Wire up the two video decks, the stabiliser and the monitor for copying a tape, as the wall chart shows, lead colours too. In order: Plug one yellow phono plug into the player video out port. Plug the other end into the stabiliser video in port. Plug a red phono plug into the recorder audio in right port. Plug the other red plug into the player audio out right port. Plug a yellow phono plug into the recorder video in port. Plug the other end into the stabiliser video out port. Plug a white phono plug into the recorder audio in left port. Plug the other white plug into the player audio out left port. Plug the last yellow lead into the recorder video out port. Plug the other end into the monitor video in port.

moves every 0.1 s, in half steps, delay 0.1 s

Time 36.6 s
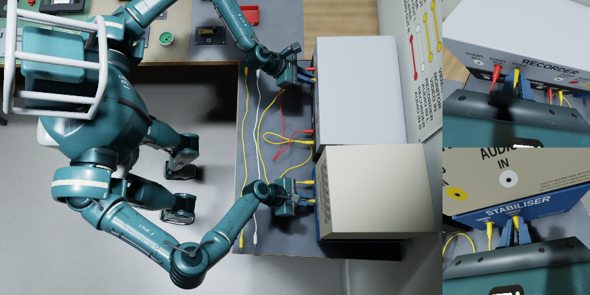C571 R538802304578563500500500400011e458727255 L543779398578562496495500400010e461714455

R502500501501500503500 L500500500499500504500
R500500500499500504500 L498502499
R500500500 L498502499501500503500
hold
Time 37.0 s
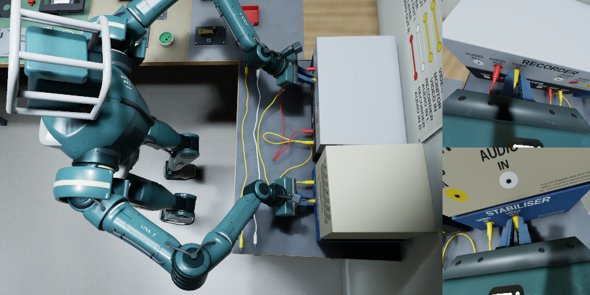C571 R539802304577564500500500400011e458726254 L543779398577564496495500400010e460713456

hold
R500500500500500500512 L498502499500502500512
hold
hold
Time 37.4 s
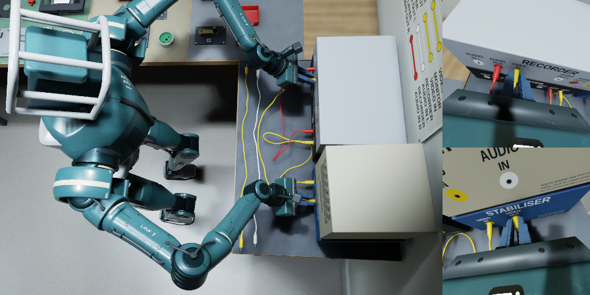C571 R539802304577564500500500400011e458726254 L543779397577564496495500400013e460713455

hold
R497498501 L499496502
R484486499 L485486504
R465472496500502500500 L464472507500496500500
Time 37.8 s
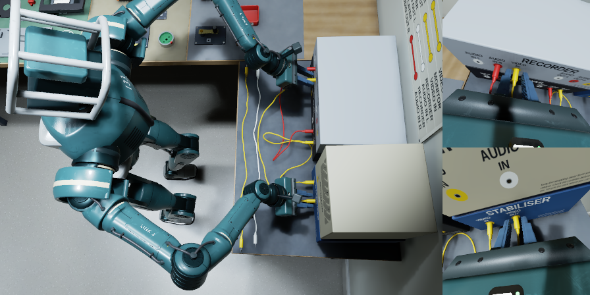C571 R538802304577564500500500400023e457726254 L542779397577564496494500400022e460713456

R433458484500510500500e473470465 L436458520500488500500
R414452474500520500500e468466462 L417454531500480500500
R419462467500536500500 L419472535500464500500
R436480469500548500500 L435496529500450500500
